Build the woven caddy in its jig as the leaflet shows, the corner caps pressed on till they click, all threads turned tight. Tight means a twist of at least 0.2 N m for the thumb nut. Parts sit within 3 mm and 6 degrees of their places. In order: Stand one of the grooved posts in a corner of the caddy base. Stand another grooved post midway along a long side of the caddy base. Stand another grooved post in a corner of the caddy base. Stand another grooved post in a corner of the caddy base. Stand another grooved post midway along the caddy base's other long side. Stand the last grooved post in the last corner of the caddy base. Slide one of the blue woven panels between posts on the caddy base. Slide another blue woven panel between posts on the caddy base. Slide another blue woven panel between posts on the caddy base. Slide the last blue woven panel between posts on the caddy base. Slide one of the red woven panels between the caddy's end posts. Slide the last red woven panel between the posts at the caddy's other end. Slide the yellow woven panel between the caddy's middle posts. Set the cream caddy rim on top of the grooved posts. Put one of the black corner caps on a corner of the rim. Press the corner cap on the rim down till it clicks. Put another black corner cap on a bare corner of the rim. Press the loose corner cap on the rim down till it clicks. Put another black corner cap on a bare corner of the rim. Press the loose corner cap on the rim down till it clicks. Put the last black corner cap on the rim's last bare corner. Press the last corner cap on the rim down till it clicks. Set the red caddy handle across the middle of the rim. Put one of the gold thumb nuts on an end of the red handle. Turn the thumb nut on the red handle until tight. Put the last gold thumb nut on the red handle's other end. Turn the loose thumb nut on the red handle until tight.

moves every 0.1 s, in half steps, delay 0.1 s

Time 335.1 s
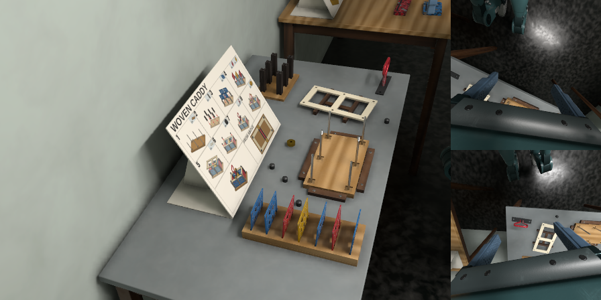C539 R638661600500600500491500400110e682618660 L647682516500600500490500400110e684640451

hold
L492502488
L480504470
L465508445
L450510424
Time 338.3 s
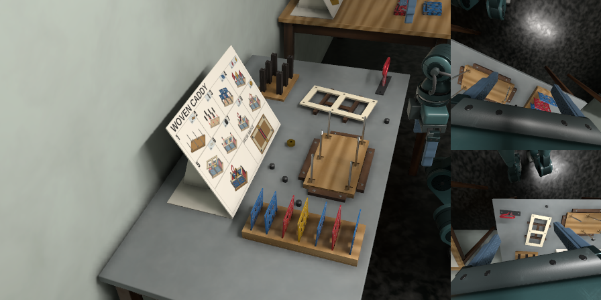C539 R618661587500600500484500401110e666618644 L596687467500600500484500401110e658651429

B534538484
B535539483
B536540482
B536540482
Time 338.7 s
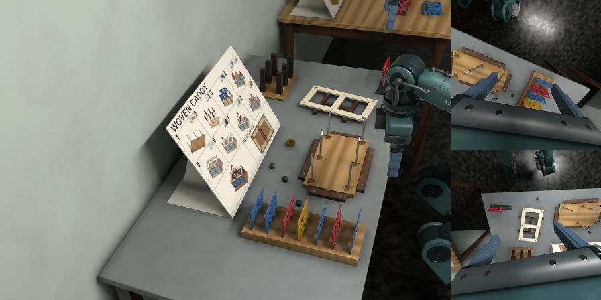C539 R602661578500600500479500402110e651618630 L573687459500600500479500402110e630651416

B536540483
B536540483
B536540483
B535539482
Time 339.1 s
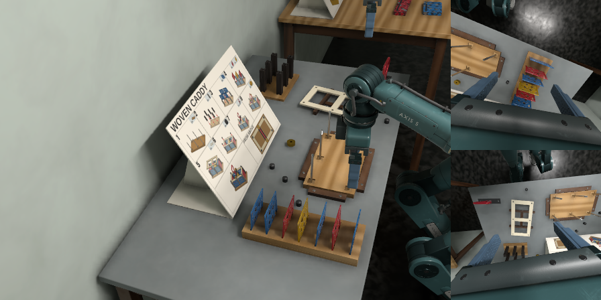C539 R588661570500600500474500403110e641618622 L554687453500600500474500403110e612651409

B534538483
B533536484
B531535485
B529533486
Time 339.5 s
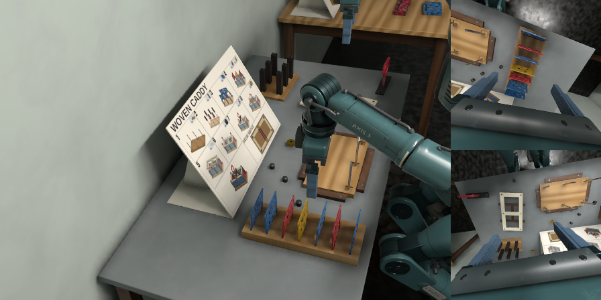C539 R570661563500600501469501405110e625618610 L530687448500600500469500405110e583651399

B527531487
B526528488
B523525488
B520522490
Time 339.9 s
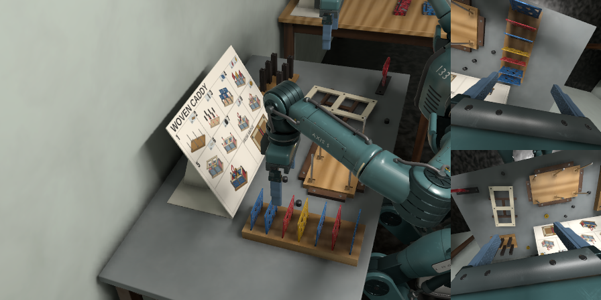C539 R559661558500600501466501406110e617618605 L515687444500600500466500406110e569651395

B517519491
B514516493
B511513494
B508510496
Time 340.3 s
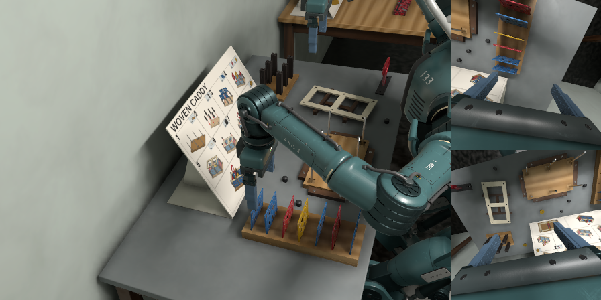C539 R551661555500600501464501407110e610618600 L504687443500600500463500407110e556651392

B505506498
hold
hold
R501502503500500500460
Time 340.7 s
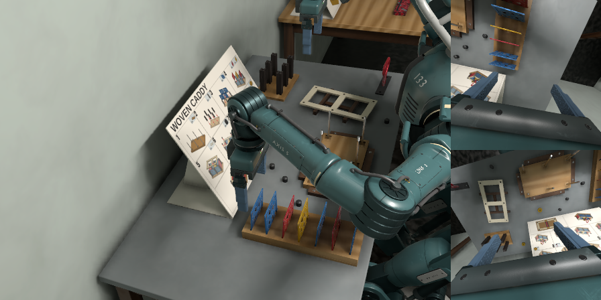C539 R548661554500600501463501407110e607618599 L500687442500600500463500407110e552651391

R495514515500500500460
R487528534500502500460
R480548557500502500460
R476562570500502500460
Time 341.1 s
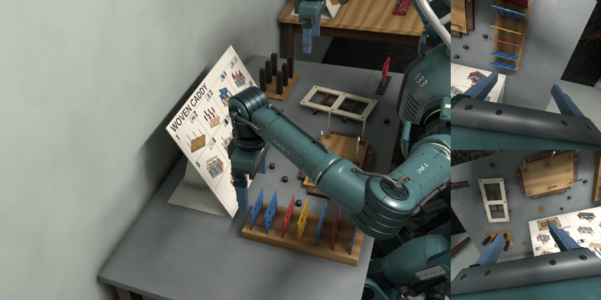C539 R547664557500600501462501407087e607620601 L500687442500600500463500407110e553651391

R472570579500502500460
R471570581500502500461e505538535
R470570583499502502500e504536530
R473570582499502502500
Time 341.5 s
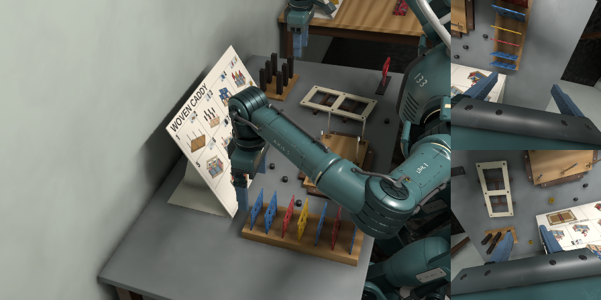C539 R542678573500600500461501408051e608628608 L500687442500600500463500407110e553651391

R473570582500504500500
R471570581
R471570581
R474568580502502501500
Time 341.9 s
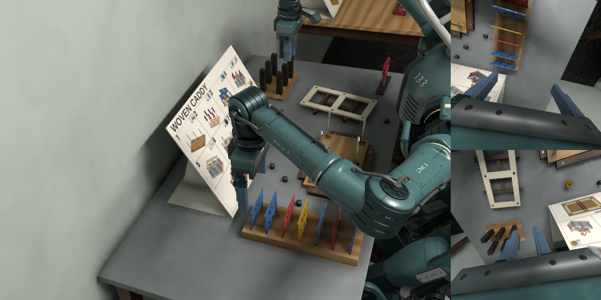C539 R535694592500600500459500409030e607639614 L500687442500600500463500407110e553651391

R475560572
R479552558499502502500
R485544539499502502500e492520503
R492536523e497510501
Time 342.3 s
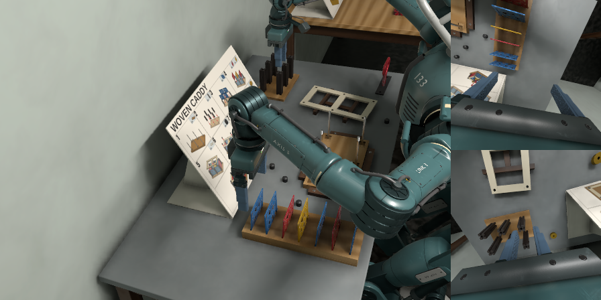C539 R530706606500600500458500409030e605645616 L500687442500600500463500407110e553651391

R496524509
R498516504
R500510500
hold
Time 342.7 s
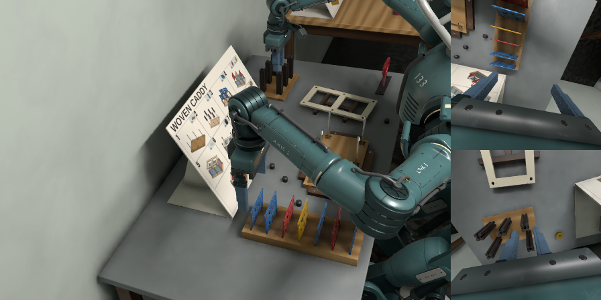C539 R530711608500600500458500409030e604647616 L500687442500600500463500407110e553651391

hold
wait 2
R504518500
R507538499503502499500
R506548501
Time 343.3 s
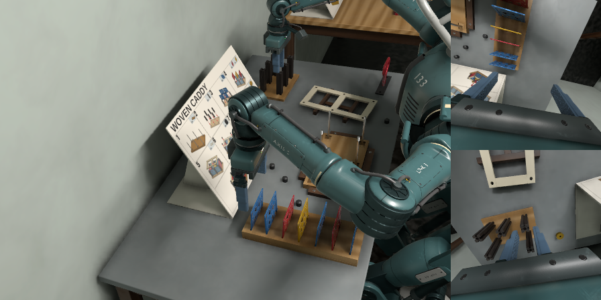C539 R530714608500600500458500409030e604648617 L500687442500600500463500407110e553651391

R502542501
R500530500
R500520500
R500510500
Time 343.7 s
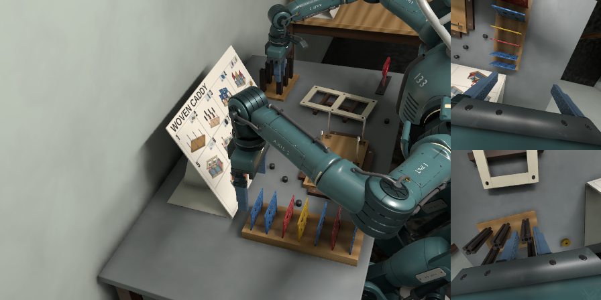C539 R531721608500600501457501410030e604650617 L500687442500600500463500407110e553651391

hold
R500502500
R500500500500500500470
hold
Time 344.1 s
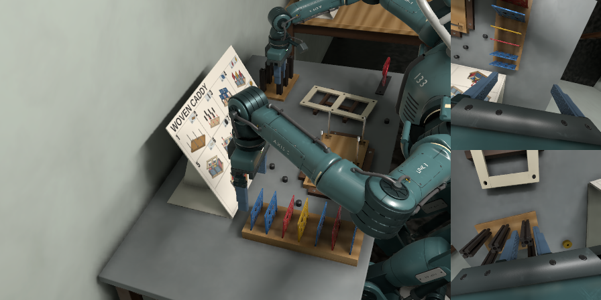C539 R531723608500600501457501410030e604651617 L500687442500600500463500407110e553651391

hold
hold
hold
hold
R500480500
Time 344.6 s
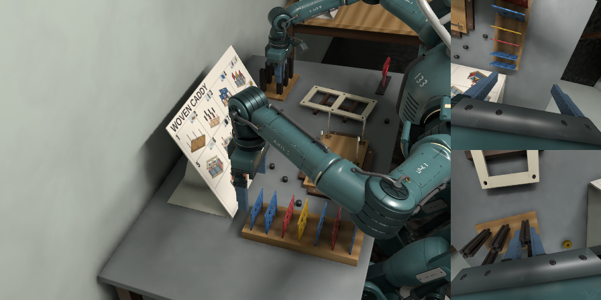C539 R531723608500600501457501410017e604651617 L500687442500600500463500407110e553651391

R500458500
R500428500
R501412498
R506406485e511456490
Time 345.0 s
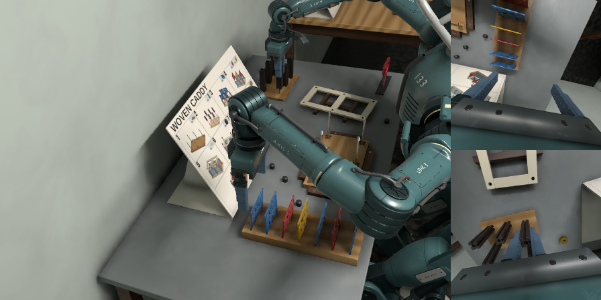C539 R531712608500600501457501410017e605646617 L500687442500600500463500407110e553651391

R515416465e513456490
R527440438498498499500e518464495
R539468416498498499500e519472497
R547486403
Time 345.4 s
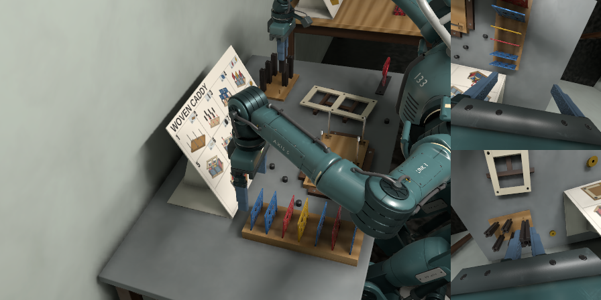C539 R534698601500600501458501409017e608640616 L500686442500600500463500407110e553650391

R547490398500498500500
R545490397
R544492399498496499500
R546492400e492472479
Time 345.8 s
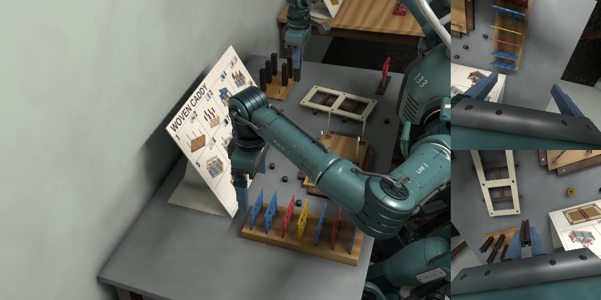C539 R544695578500600501459501409017e610634614 L500687442500600500463500407110e553651391

R546492400
R546490400498498499500
R544492404
R539492415498498499500
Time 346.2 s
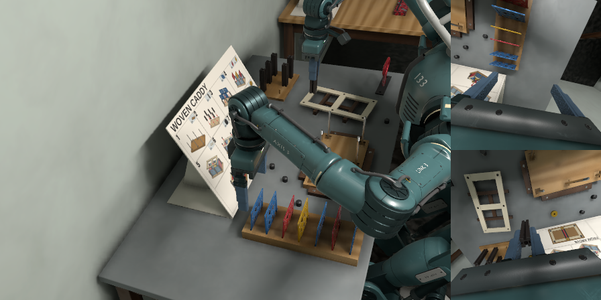C539 R553693560500600501460500408017e608629610 L500687442500600500463500407110e553651391

R534496427500498500500e483476469
R523502447500498500500e485482474
R515510465e488490482
R507514483
